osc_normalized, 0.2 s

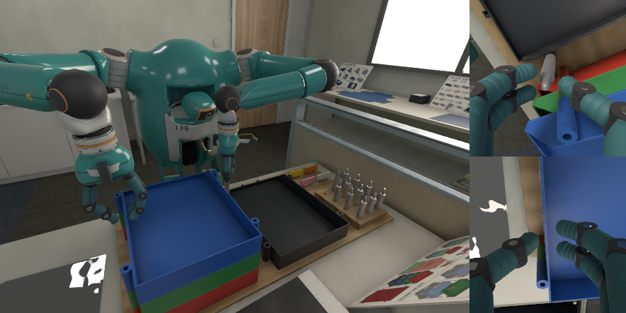R 524 -222 201, -1 6 -100, -13 99 6, 16, tips 0 -17 145, 12 16 147, -12 16 147. L 355 55 140, -8 2 -100, 92 -38 -8, 20, tips 0 19 145, 12 -18 147, -12 -18 146. Base. Camera 929 -141 516, -83 32 -46, 35 94 2

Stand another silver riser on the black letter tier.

[0.000, 0.000, 0.000, 0.000, 0.000, 0.000, 0.76, 0.000, 0.000, 0.000, 0.000, 0.000, 0.000, 0.000, 0.000, 0.000, 0.043, 0.126, 0.166, 0.000, 0.000, 0.000, 0.69, 0.000, 0.000, 0.000, 0.000, 0.000, 0.000, 0.000, 0.000, 0.000, 0.000, 0.000, 0.000]
